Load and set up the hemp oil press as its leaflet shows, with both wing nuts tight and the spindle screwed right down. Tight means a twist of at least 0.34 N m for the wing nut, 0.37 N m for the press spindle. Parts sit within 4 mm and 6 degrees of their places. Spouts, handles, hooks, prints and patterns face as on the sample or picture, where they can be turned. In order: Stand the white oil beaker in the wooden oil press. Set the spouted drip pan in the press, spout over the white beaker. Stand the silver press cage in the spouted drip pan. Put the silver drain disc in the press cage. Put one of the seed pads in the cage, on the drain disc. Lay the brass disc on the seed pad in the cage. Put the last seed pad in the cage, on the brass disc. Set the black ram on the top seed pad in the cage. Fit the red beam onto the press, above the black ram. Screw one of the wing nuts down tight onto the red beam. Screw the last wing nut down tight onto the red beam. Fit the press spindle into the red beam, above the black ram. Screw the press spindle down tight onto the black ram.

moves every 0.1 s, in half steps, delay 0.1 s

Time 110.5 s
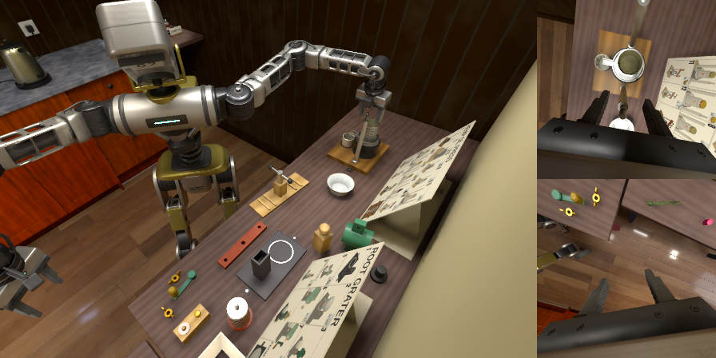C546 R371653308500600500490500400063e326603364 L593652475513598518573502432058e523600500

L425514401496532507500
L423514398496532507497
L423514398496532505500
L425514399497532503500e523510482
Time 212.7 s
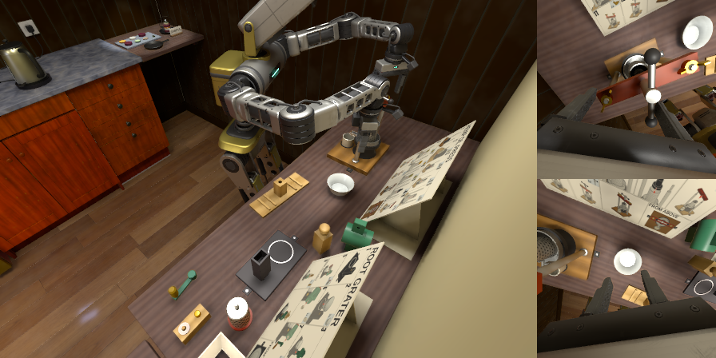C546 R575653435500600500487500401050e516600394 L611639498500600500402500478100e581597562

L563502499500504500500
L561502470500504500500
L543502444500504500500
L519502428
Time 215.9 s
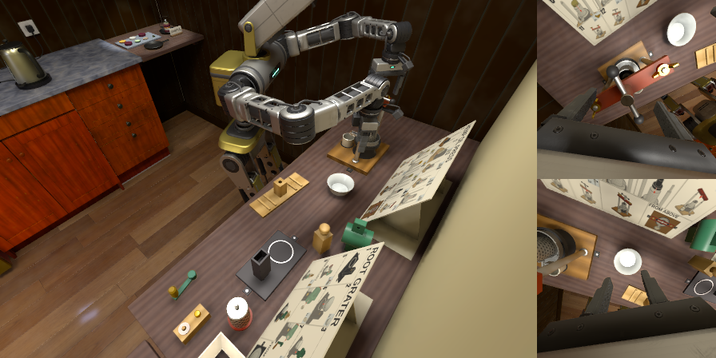C546 R575653435500600500487500401050e516600394 L604636488500600500400500491100e581595555

L500526500
L500516500
L500508500
hold
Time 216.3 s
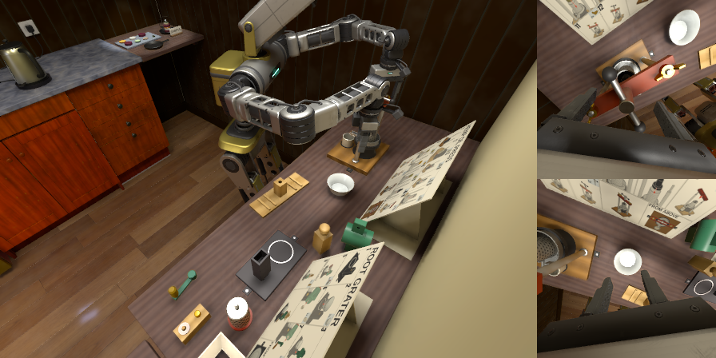C546 R575653435500600500487500401050e516600394 L603640489500600500400500491100e581597556

hold
L500500500500516500460
L500500500500536500460
L500500500500564500460
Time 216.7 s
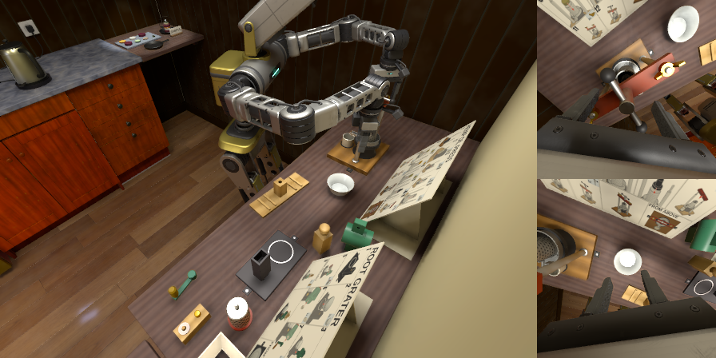C546 R575653435500600500487500401050e516600394 L604641489500600500400500496091e581598556

L500500500500588500489e498496502
L500500500498598500500
L500500500498596500500
L500500500500574500500
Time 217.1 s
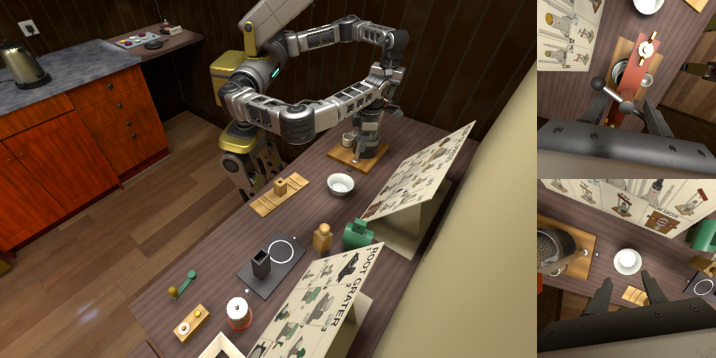C546 R575653435500600500487500401050e516600394 L603641488500600500421500561056e581598556

L500500500500548500500
L500500500500538500500
L500500500500536500500
L500500500500536500500
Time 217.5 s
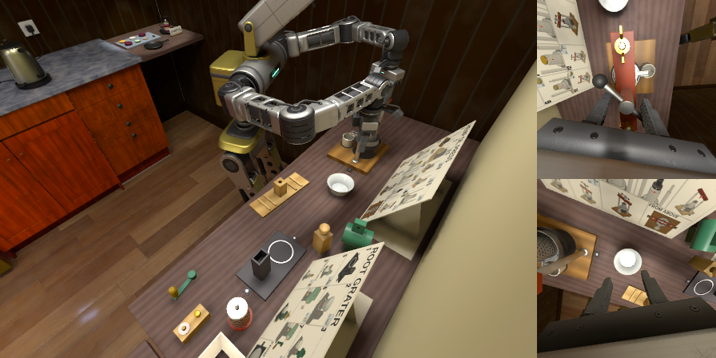C546 R575653435500600500487500401050e516600394 L603641489500600500450500586050e582599556

L500500500500536500500
L500500500500536500500
L500500500500536500500
L500500500500536500500
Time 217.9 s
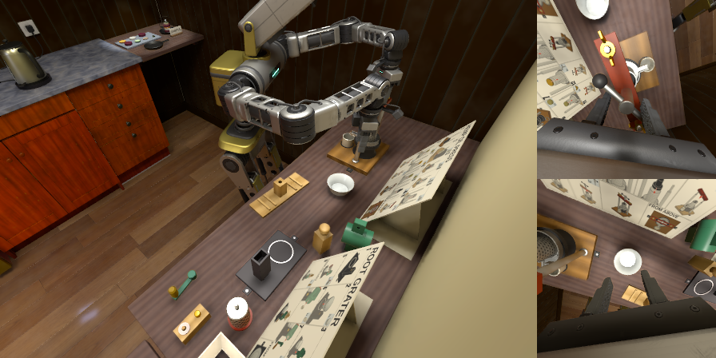C546 R575653435500600500487500401050e516600394 L603641489500600500475500597050e582600556

L500500500500536500500
L500500500500536500500
L500500500500536500500
L500500500498536500500
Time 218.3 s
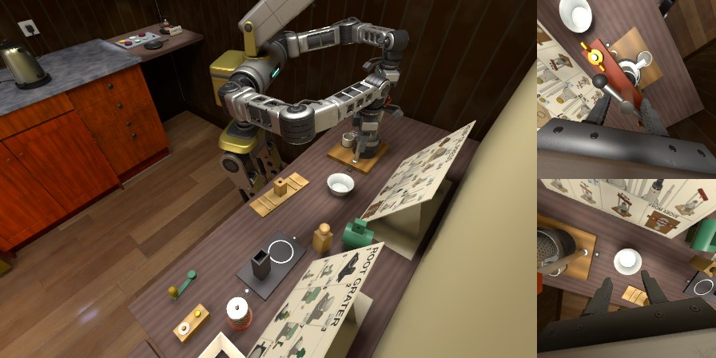C546 R575653435500600500487500401050e516600394 L603641489500600500499500600050e582600556

L500500500498536500500
L502500500500536500500
L502500500500536500500
L502500500500536500500
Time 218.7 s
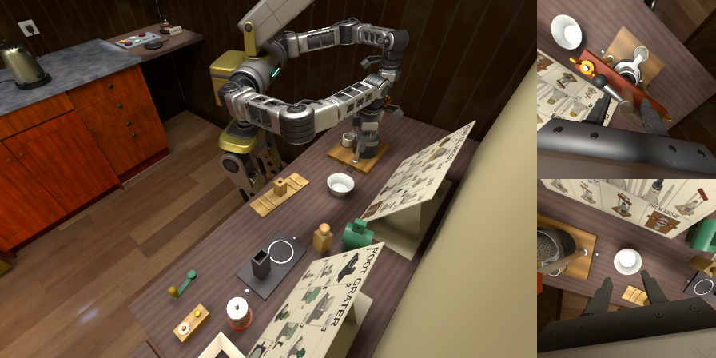C546 R575653435500600500487500401050e516600394 L603641489500600500530500595051e582601556

L500500500500536500500
L500500500500538500500
L502500500500538500500
L502500500500538500500
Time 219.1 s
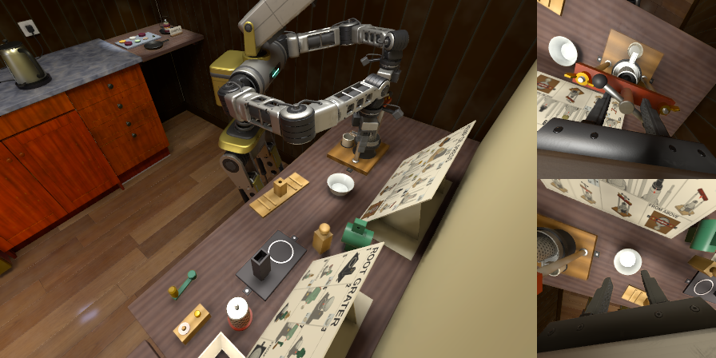C546 R575653435500600500487500401050e516600394 L603641489500600500555500584051e582601556

L502500500500538500500
L502500500500530500500
L500500500500496500500
hold
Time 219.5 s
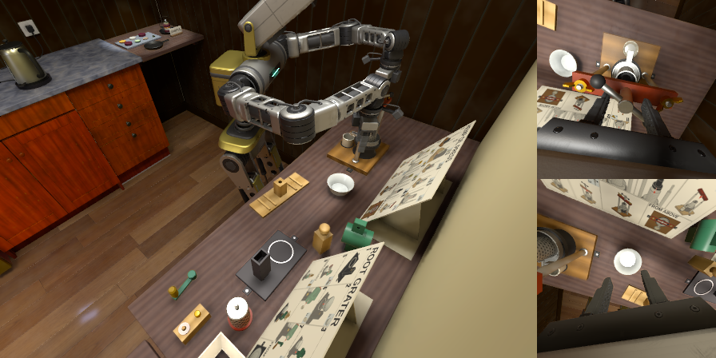C546 R575653435500600500487500401050e516600394 L604641489500600501565500576054e582602556

hold
hold
hold
L500500500500508500500
L500500500500510500500
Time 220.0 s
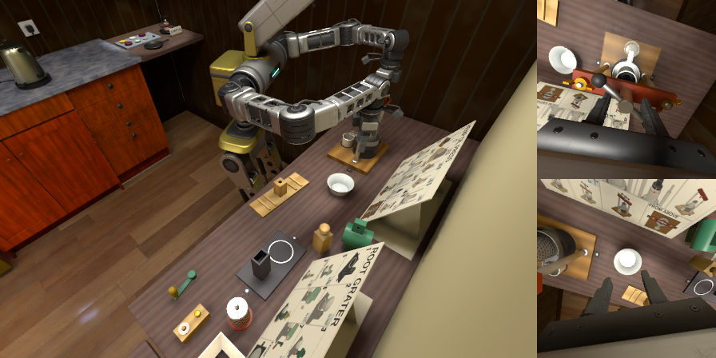C546 R575653435500600500487500401050e516600394 L604641489500600500563500578051e582602556

hold
hold
L500500500500500500500
L500498500500490500500
L500492500500482500500
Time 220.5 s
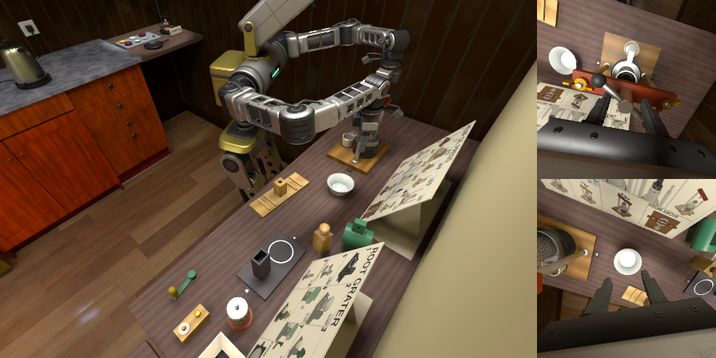C546 R575653435500600500487500401050e516600394 L604641489500600500563500577051e582602556

L500482500500480500500
L498468500500484500500e495472497
L497456503500490500500e492458500
L490450508500494500500e490458508
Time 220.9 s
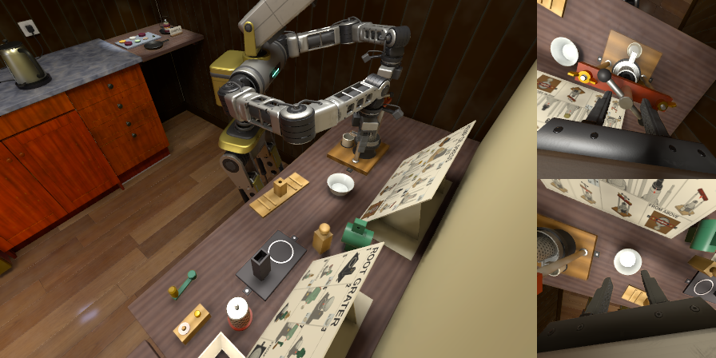C546 R576653435500600500487500401050e516600394 L604637489500600501551500586050e582598555

L480452519e488458519
L466464534e488468537
L452474543
L444484551e488488560
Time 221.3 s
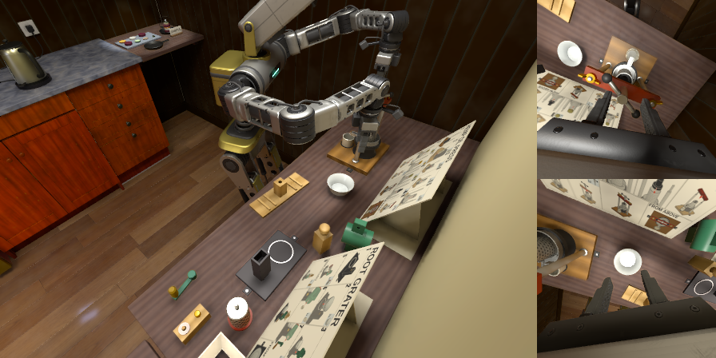C546 R575653435500600500487500401050e516600394 L599627493500600500549500587050e579590560

L442488554e481478563
L447490550e480482558
L454492543e483492547
L468494530
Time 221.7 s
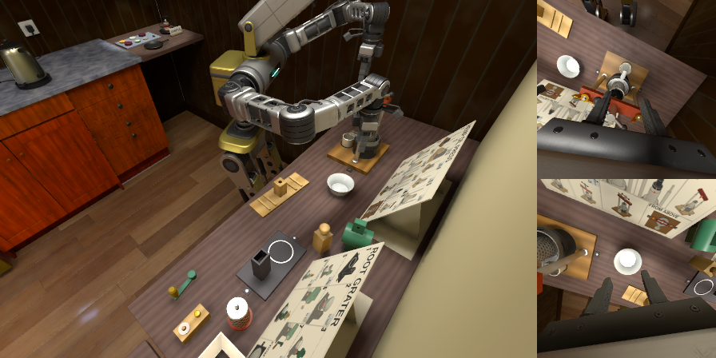C546 R575653435500600500487500401050e516600394 L588624503500600500549500587050e575586573

L480496519
hold
L498500502
hold
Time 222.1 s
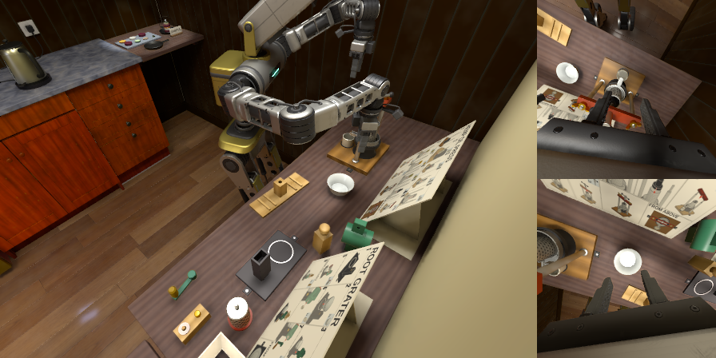C546 R575653435500600500487500401050e516600394 L582623509500600500549500587050e574586578

hold
hold
hold
hold
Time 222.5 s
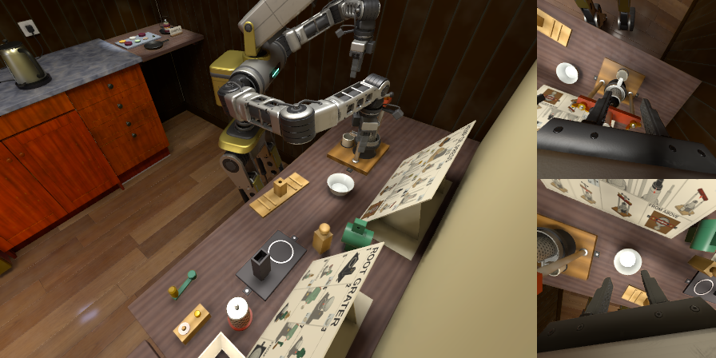C546 R575653435500600500487500401050e516600394 L582623509500600501549500587050e574586578

hold
hold
hold
hold
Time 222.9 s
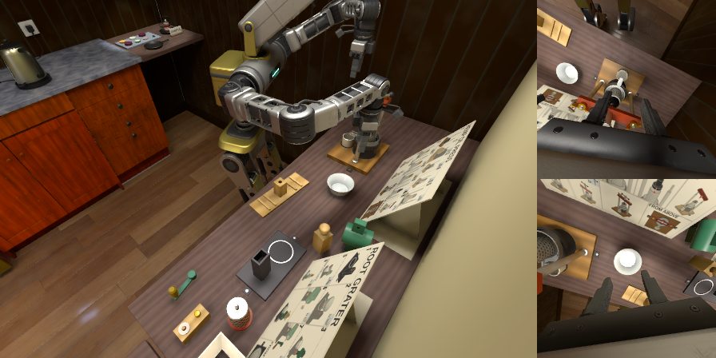C546 R575653435500600500487500401050e516600394 L582623509500600501549500587050e574586578

done
